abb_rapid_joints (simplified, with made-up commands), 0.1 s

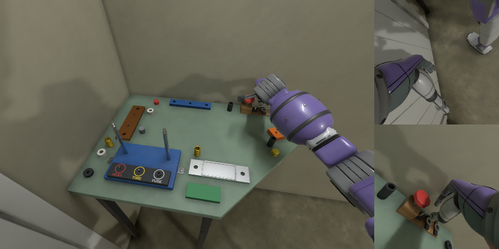R joints 56 42 -20 80 1 -63 40, 619 -482 873, 15 -38 -91, 85 -42 31, 10, tips 15 29 125, 15 64 125, 6 44 75, -10 40 66. L joints 2 14 -7 37 -1 -15 10, -34 331 403, -62 17 -76, -78 -7 62, 96, tips 15 12 123, 21 -106 124, 4 -106 125, -13 -107 122. Torso joints 430. Base. Head -17 46. Camera 163 -24 1313, 66 -20 -72, -29 -96 0
T_ROB_R: MoveAbsJ [55.7,42.4,-20.4,80.2,1.0,-62.5,39.6], v10, fine, tool0;
T_ROB_R: g_MoveTo 10.0;
T_ROB_R: Set_thumb [14.5,28.8,124.6];
T_ROB_R: Set_index [15.4,63.8,125.1];
T_ROB_R: Set_middle [6.3,43.8,74.6];
T_ROB_R: Set_ring [-10.0,40.2,66.2];
T_ROB_L: MoveAbsJ [1.9,13.7,-6.6,37.5,-1.1,-15.1,9.6], v10, fine, tool0;
T_ROB_L: g_MoveTo 96.0;
T_ROB_L: Set_thumb [15.1,12.0,123.1];
T_ROB_L: Set_index [21.1,-105.7,124.2];
T_ROB_L: Set_middle [4.0,-106.2,125.3];
T_ROB_L: Set_ring [-12.5,-106.9,121.6];
Set_torso [429.8];
Set_base [0.0,0.0,0.0];
Set_head [-17.1,46.0];

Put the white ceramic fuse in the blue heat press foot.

T_ROB_R: MoveAbsJ [55.6,42.5,-20.3,80.3,0.9,-62.5,39.7], v10, fine, tool0;
T_ROB_R: g_MoveTo 9.4;
T_ROB_R: Set_thumb [15.4,29.7,124.7];
T_ROB_R: Set_index [15.3,64.6,125.0];
T_ROB_R: Set_middle [6.3,43.6,75.0];
T_ROB_R: Set_ring [-9.4,40.2,65.9];
Set_head [-17.1,46.1];
